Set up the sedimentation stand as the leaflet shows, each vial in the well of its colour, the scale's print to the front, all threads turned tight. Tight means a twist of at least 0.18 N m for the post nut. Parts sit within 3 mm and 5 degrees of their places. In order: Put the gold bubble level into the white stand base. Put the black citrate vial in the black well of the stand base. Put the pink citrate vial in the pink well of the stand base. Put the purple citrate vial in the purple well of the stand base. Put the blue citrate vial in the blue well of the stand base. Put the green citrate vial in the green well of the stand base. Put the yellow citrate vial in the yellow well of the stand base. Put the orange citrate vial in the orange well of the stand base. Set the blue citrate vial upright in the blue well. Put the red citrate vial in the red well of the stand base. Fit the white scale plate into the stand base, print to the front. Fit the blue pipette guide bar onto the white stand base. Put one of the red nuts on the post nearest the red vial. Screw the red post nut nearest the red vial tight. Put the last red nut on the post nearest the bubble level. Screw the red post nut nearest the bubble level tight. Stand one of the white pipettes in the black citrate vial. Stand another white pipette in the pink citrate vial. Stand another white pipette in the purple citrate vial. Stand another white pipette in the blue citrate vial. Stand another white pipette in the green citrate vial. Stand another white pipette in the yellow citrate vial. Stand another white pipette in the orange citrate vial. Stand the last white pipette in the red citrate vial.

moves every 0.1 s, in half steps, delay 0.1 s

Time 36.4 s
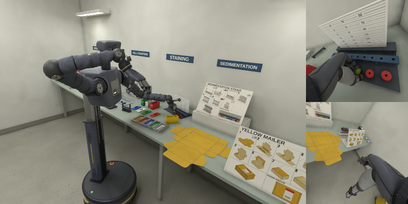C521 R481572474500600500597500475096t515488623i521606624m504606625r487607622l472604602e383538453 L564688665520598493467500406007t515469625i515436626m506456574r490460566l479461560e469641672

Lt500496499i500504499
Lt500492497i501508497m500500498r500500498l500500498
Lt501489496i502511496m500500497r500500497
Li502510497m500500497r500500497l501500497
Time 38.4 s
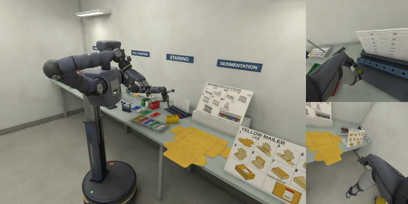C521 R481572474500600500597500475096t515488623i521606624m504606625r487607622l472604602e383539453 L543671693521598498490500401006t515467625i516438626m507455563r490457555l478458551e453631692

L441464587500470500500
L441464587500468502500
L443466587500468502500e466476525
L443470589500468500500
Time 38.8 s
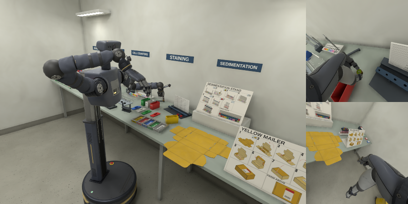C521 R481572474500600500597500475096t515488623i521606624m504606625r487607622l472604602e383539453 L530663712521598502512499401006t515467625i516438626m507455563r490457555l478458551e444626699

L444474591500468500500
L444480593500468502500
L446490595500470502500
L446498595502470502500e478492506
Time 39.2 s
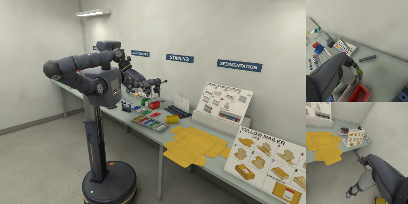C521 R481572474500600500597500475096t515488623i521606624m504606625r487607622l472604602e383539453 L518659732520598506535499406006t515467625i516438626m507455563r490457555l478458551e438624701

L446508595502472502500e480492506
L446516595502474500500e486496503
L447528591500476500500e490500501
L447536589502478500500e494498503
